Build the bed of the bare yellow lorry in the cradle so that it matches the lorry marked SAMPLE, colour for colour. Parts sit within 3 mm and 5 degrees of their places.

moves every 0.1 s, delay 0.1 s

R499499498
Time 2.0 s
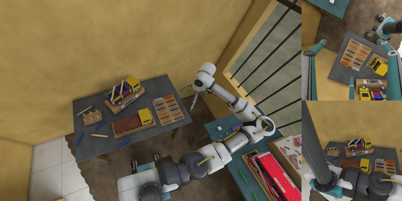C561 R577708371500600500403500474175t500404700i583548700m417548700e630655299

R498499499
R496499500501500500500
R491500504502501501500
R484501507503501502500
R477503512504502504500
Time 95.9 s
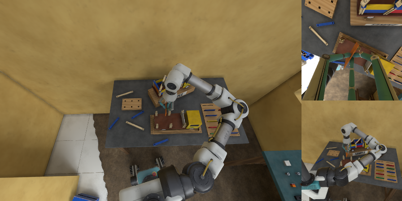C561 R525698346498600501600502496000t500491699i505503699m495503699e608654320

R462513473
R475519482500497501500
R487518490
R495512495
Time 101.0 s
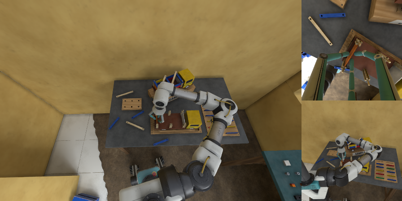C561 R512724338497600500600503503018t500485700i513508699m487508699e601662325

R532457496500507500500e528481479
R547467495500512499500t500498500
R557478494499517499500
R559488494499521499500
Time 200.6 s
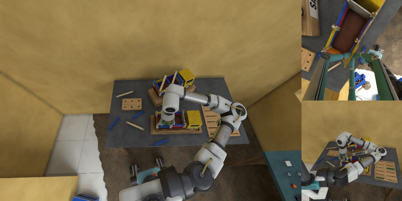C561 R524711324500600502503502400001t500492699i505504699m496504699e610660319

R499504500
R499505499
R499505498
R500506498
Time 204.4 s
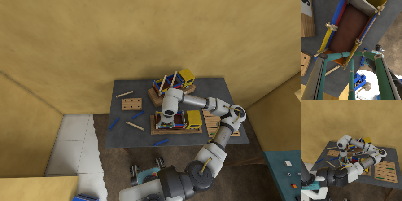C561 R524719324500600501502501400017t500485699i513508699m487507699e611664318

R499470498
R500478498
R499487499
hold
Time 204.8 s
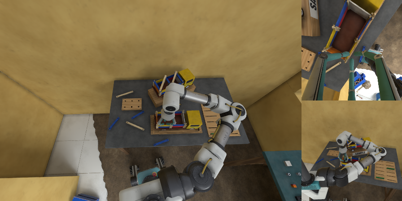C561 R524708324500600501502501400017t500485699i513508699m487507699e609660319

hold
hold
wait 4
B500502501
B501509506
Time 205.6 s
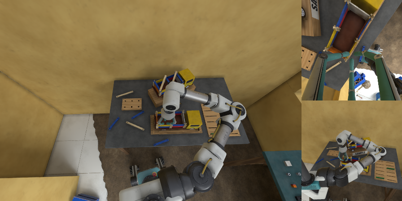C561 R525707324500600501502501400017t500485699i513508699m487507699e609660320

R499499498 B501522515
B501537525
R492498497 B501550533
B502558539
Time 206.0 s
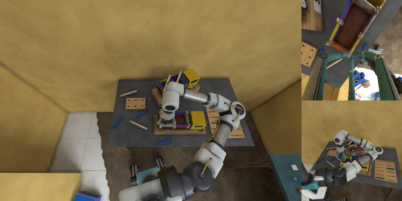C561 R521707323499600501502501400017t500485699i513508699m487507699e602659319

B502562543
B502563544
B502560542
B502554538
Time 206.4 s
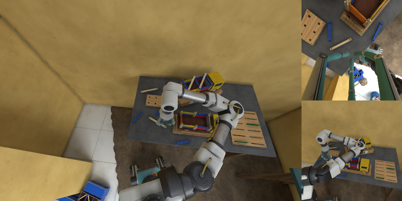C561 R522707323500600501502501400017t500485699i513508699m487507699e606659321

B501545532
B501534524
B501520515
hold
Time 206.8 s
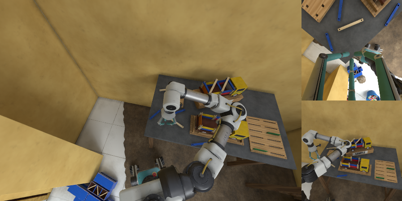C561 R527707324500600501502501400017t500485699i513508699m487507699e613660320

hold
hold
hold
hold
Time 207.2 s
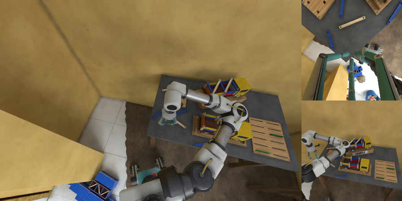C561 R526707324500600501502501400017t500485699i513508699m487507699e611660319

hold
hold
hold
hold
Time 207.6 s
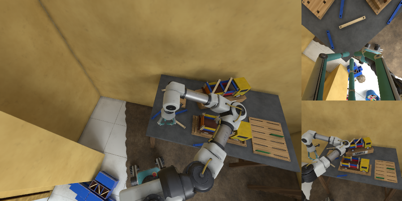C561 R525707324500600501502501400017t500485699i513508699m487507699e609660319

hold
R503502502t500495500i505503500m496503500
R508506507t500492500i508504500m493504500
R518514517500498500500
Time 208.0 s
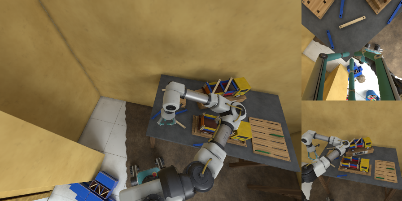C561 R525707324500600501502501400020t500484699i514508699m486508699e609660319

R527521525500496500500
R535527533500493500500
R540531537500491500500
R542533539500490500500
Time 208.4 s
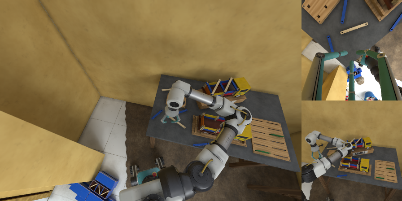C561 R533714332500600500506500400034t500477699i520512699m480511700e616662312

R542533540501489500500
R542533540501489500500
R541534539501489499500
R540535538501489499500
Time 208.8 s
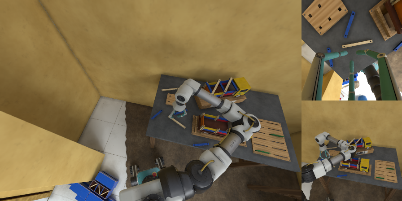C561 R547725346499600500519500402034t500477699i521512699m480511700e624664303

R538536536501490499500
R532533530501493500500
R525530523501495500500
R515523513
